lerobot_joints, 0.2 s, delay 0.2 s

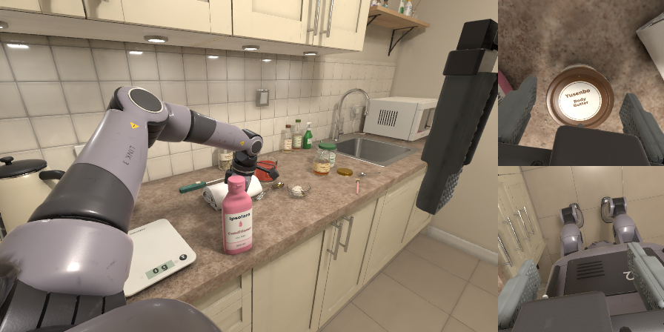R joints 134 -4 -74 71 -49 112 -90, 274 52 1272, 0 0 -100, 0 -100 0, 94. L joints -42 125 12 73 -62 75 -49, 423 568 968, -13 13 -98, 71 70 0, 90. Torso joints 370. Camera 113 75 1333, 55 75 -37, 81 -59 0
{"right_j1.pos": 134.2, "right_j2.pos": -4.2, "right_j3.pos": -73.6, "right_j4.pos": 70.6, "right_j5.pos": -49.3, "right_j6.pos": 112.0, "right_j7.pos": -90.3, "right_grip.pos": 100, "left_j1.pos": -41.6, "left_j2.pos": 125.4, "left_j3.pos": 12.4, "left_j4.pos": 73.5, "left_j5.pos": -61.5, "left_j6.pos": 74.7, "left_j7.pos": -49.5, "left_grip.pos": 96, "t1.pos": 370.4}

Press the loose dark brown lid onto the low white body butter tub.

{"right_j1.pos": 134.2, "right_j2.pos": -4.1, "right_j3.pos": -73.6, "right_j4.pos": 70.7, "right_j5.pos": -49.3, "right_j6.pos": 111.9, "right_j7.pos": -90.2, "right_grip.pos": 100, "left_j1.pos": -38.3, "left_j2.pos": 126.7, "left_j3.pos": 12.5, "left_j4.pos": 72.4, "left_j5.pos": -60.6, "left_j6.pos": 78.7, "left_j7.pos": -50.4, "left_grip.pos": 96, "t1.pos": 370.4}
